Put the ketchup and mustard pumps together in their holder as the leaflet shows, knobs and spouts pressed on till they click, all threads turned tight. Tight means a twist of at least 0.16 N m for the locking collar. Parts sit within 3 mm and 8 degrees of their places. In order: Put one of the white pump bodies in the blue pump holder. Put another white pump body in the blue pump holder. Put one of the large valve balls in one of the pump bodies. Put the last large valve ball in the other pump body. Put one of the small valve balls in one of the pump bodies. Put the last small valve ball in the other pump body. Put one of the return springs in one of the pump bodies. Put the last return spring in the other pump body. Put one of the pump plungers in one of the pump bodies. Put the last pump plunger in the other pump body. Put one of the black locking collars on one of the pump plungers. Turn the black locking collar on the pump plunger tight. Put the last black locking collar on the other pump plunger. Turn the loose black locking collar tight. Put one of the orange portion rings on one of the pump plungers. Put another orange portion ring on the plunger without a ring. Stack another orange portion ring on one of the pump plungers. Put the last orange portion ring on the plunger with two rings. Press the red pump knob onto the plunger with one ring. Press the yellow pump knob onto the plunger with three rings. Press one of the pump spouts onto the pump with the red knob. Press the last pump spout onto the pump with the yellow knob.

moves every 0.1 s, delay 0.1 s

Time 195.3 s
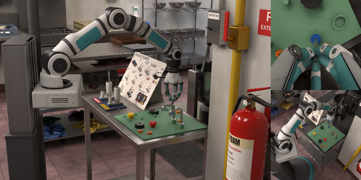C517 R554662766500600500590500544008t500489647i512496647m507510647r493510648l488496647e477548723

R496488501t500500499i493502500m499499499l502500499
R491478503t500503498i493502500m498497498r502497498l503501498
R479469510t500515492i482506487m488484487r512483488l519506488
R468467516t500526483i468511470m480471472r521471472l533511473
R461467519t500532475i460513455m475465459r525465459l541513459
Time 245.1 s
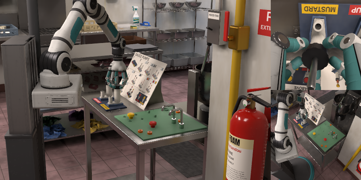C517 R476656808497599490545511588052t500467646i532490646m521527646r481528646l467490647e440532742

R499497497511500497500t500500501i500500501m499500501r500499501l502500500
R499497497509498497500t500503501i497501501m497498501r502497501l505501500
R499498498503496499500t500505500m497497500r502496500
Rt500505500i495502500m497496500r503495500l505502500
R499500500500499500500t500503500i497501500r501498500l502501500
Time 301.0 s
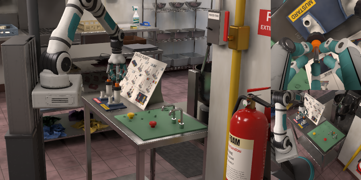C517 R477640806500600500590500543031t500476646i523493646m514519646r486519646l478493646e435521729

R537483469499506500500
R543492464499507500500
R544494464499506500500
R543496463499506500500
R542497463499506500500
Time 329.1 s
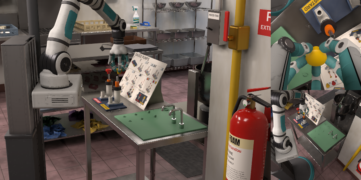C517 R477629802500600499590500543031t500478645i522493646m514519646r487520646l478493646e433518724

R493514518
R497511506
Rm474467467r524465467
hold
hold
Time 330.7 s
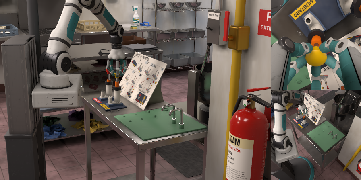C517 R476638807501600500590499543031t500478645i522493646m514519646r486520646l478493646e434521730

R499505499
R499508499
R499511499
R499512498t500526483i462513470l539514469
Rt500527482i461512469m476467469r524466468l539513468
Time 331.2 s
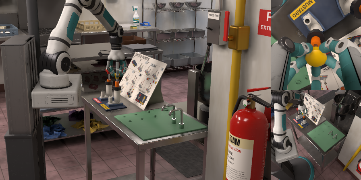C517 R476639807501600501590498543031t500478645i522493645m514519646r486520646l478493646e435522731

R499506498
R499499498
R500491498
R500484498
R500482498
R499487497
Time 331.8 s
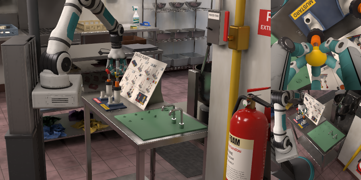C517 R476635807501600500590499543031t500478645i522493645m514519646r486520646l478493646e433520729

R499494498
hold
hold
R499500499
R499504499
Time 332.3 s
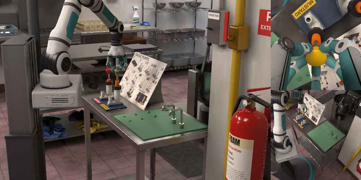C517 R476633807501600500590499543031t500478645i522493645m514519646r486520646l478493646e433520728

R499510499
R499514499
R499510499
R500503499
hold
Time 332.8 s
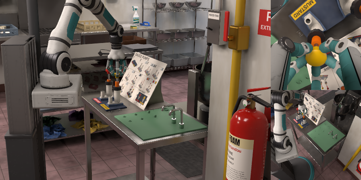C517 R476638807501600500590499543031t500478645i522493645m514519646r486520646l478493646e434521730

hold
Rt500523486i467511476m478471475r521470475l534511476
Rt500515492i480507489m485480486r515479486l521507489
Rt500488505i516495507m501501502r499501502l485495507
Rt500458508i555482504m523532507r477531507l445482504
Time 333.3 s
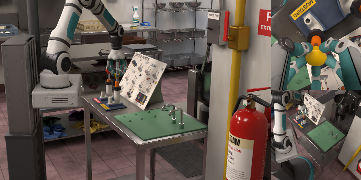C517 R476638807501600500590499543033t500476646i523492647m514519646r486520647l477492647e434521730

Rt500442503i588472484m536550501r464550501l412472484
Rt500450499m530543501r469543501
Rt500471495m518525496r482525496
Rt500486496m510514495r490514495l485495488
Rt500492497i507498494l493498494
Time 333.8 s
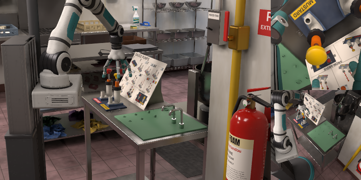C517 R476638807501600500590499543151t500414648i609465632m548567649r452567650l392465633e434521730

Rt500495498l496499496
Rt500500499i502499498m501502499l496499496
R499491498500499500500t500509500m498497500r502498500
R500480497500498500500t500513500m496494500r504495500
R511480488501493499500t500512500m494492500r506492500
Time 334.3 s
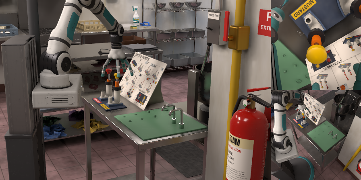C517 R476634807501600500589499545153t500418647i613464629m550569647r450570647l391465633e434520729

R524490475500487500500t500508499m494492499r506492499
R532500467500483500500t500506499m494492499r506492499
R534506465499482500500t500504500m494491500r506492500
R533507465499482499500t500504500m494491500r506492500
R533508465500482499500t500505500m493491500r506491500
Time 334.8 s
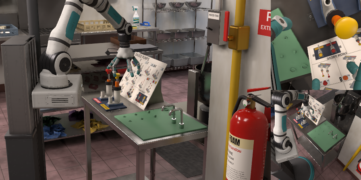C517 R492634791501600500573499569125t500428647i613463629m541556647r459557647l391465633e438518722

R533508465500481499500t500507500m493491500r506491500
R533509465499481499500t500508500m493491500r506491500
R533509466499482499500t500508500m493490500r507491500
R533509466500482500500t500508500m493490500r507491500
R532508465500482500500t500508500m493490500r507490500
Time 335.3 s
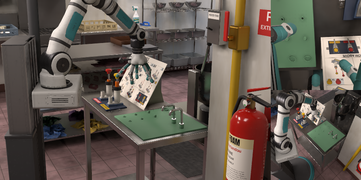C517 R510639773501600501545499589095t500439646i613463629m531542647r468544647l391465633e446519717

R532508465500482499500t500508500m493490500r507490500
R532508466500482498500t500508500m493490500r507490500
R533509466499482499500t500509500m493490500r507490500
R533509465499482499500t500511500m493490500r507490500
R533508466500482499500t500511500m493490500r507490500
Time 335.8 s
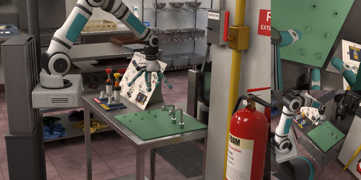C517 R528644755502600501513499599064t500453647i613463629m521528647r478530647l391465633e455523713

R532508465500482499500t500512500m493490500r507490500
R532508465500482499500t500511500m493491500r507490500
R532509465500482499500t500511500m496495499r504495499
R533509466500482499500t500511500m497496499r504495499
R529507470499484499500t500512500
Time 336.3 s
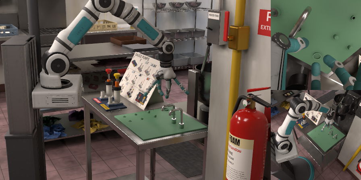C517 R546650737502600502479498598034t500470647i613463629m513518646r486519647l391465633e466529707

R523505475499487499500t500501499
R513503484500492499500t500509496i497501503m494492496r507491496l498499498
R505501493t500502500i501500500m500500501r500499500l496499496
R500499499500499499500m501501501
Rt500500502
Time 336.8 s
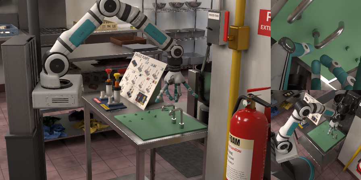C517 R553652730502600502466499594022t500478646i613464629m510514646r489514645l391465633e470532705

Rt500505497i498500502m497496497r503496498l497499497
R498505499t500501500i499500500m501501500r500501500l496499496
R498513499t500500501r499501501l498499498
R498520499500499500500
R499522499500499499500t500499501m501501501r499501501l496499496
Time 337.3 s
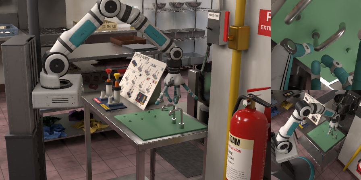C517 R553657731503600502466499594024t500479647i609464633m512516646r488516646l391465633e472534705

R499518499t500503500m498497500r502498500
R499512499t500505500m497497500r503496500
R499506499t500505500m497496500r503496500
Rt500505500m497496500r503496500
R499499499t500505500m497496500r503496500
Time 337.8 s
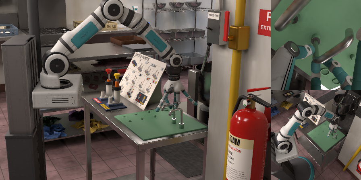C517 R553663731503600502465499594015t500484647i608465633m509513647r491512647l391465633e474536706

Rt500505500m497496500r503496500
Rt500505500m497496500r503496500
Rt500502499m499499499r502498499
R499492499t500510493i503499497m494492494r506492494l498499498
R498482499t500519487i500501500m490486489r510486488l501500501
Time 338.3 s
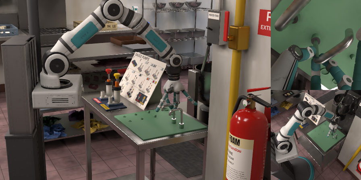C517 R553662731503600502466499594008t500488647i608465633m507510647r493509647l391465633e474536706

R491473506t500523483i497501503m487483486r513483485l504501503
R481468516t500522485i495501504r512484487l505501504
R472468525i496501503m488484487l506502504
R468470530500500501500i496501503l506502505
R465472532l505502504
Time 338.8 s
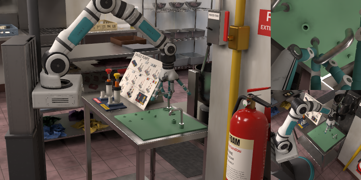C517 R542647741503600502465500594006t500489646i602467638m507509646r494508646l398467638e462526708

R465473533i497501502l506502504
R463475533l503501502
R461476532l501500500
R458480530500500501500i498501501l501500500
R455484528
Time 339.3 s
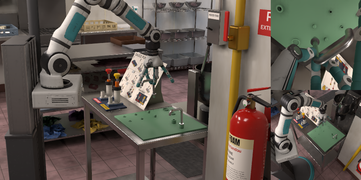C517 R522634758503600501466500594006t500489646i599468640m507509646r494508646l403468641e447518710

R453489525i497501502l504501502
R451493522i496501502m488483486l505502502
R449497520
R448498519l504502502
R448499519500499501500i497501501l503501502
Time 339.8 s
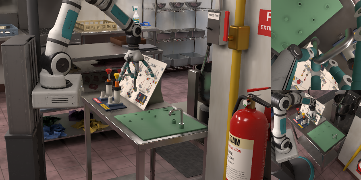C517 R496632771503600501466500594006t500489646i594469643m507509646r494508646l408470644e434513710

R448499520
R451499524500500501500i497501501
R454499529i497501501
R460500536
R466499542
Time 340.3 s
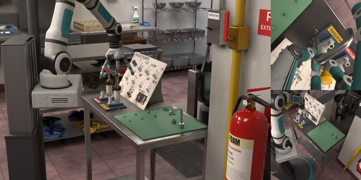C517 R471632786503600501465500594006t500489646i589471645m507509646r494508646l411471645e426512712

R473499546
R477499549
R480499550500500502500
R480499550
R480501550
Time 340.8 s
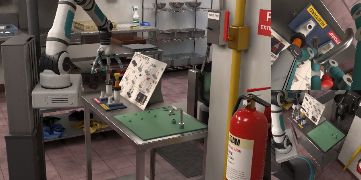C517 R459632812501600500466501594006t500489646i589471645m507509646r494508646l411471645e427519729

R480503550
R484514542
R489529530
R494535516
R497532505
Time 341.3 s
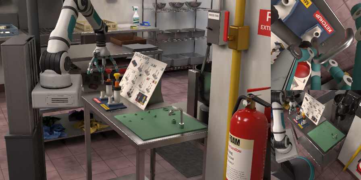C517 R451642832501600499465501594006t500489646i589471645m507509646r494508646l411471645e427530745

R500520499
R500508497
R500500498
hold
hold
hold
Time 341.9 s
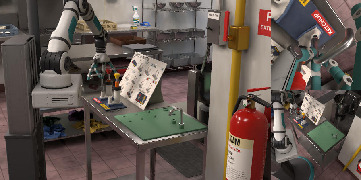C517 R451648832501600500465500594006t500489646i589471645m507509646r494508646l411471645e428532747

R501503500500500502500
R502506500499500503500
R501507500
R500505499
R499503499
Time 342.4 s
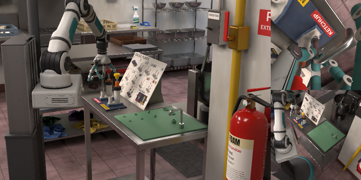C517 R452651832498600499465500594006t500489646i589471645m507509646r494508646l411471645e429534749

R499503498
hold
R500500499
hold
hold
R500506499m488482485r511484487
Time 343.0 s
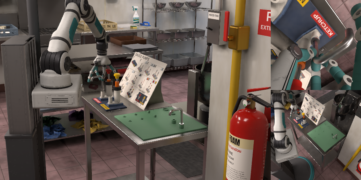C517 R452652832498600499465500594006t500489646i589471645m507509646r494508646l411471645e429534749

R499512499t500523484r512483486
R499513499
R499510499
R500512498
hold
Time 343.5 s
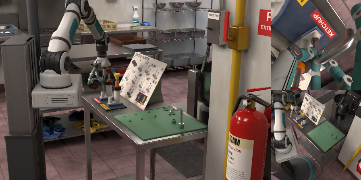C517 R452655832498600500466500594005t500489646i589471645m507509645r494508645l411471645e430536751

R500505498499501501500
R499500498
R499496498
R499494498
R500494498t500524483m487483486r513483485
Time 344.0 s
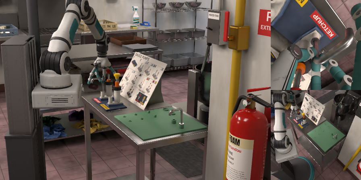C517 R452655832498600499466500594006t500489646i589471645m507509646r494508646l411471645e429536750

hold
R499496499
hold
hold
hold
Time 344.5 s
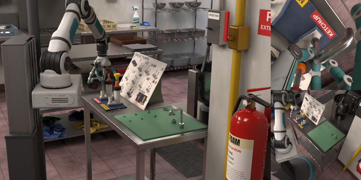C517 R452654832497600499466500594006t500489646i589471645m507509646r494508646l411471645e429535750

R500500499t500514492m493490493r507490493
R500502499t500501499m499499499r501499499
R499502498t500499500m500501500r500501500
Rm500501500
Rt500500499m500501499r500500499
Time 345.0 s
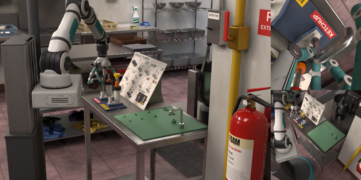C517 R452655832497600499466500594009t500487647i589471645m508510646r493510646l411471645e430536750

Rt500500499r500500499
Rt500496499i502500499m503503499r497504499l498499499
Rt500494500i511496494m504505500r496506500l488496493
Ri513496492m503504501l484495490
R500490499t500497501i517495490r498503501l484495489
R500478499t500498501i514496490m501502501r498502501l488496491
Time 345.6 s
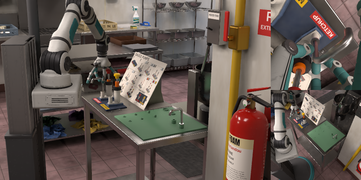C517 R452653832497600499466500594022t500481646i601467638m511515646r489515646l397467637e429535750

R500463499i511497492l491497493
R499453498i505498495l494498495
R506453492500499499500
R515461482i503499497
R526474471l497499497
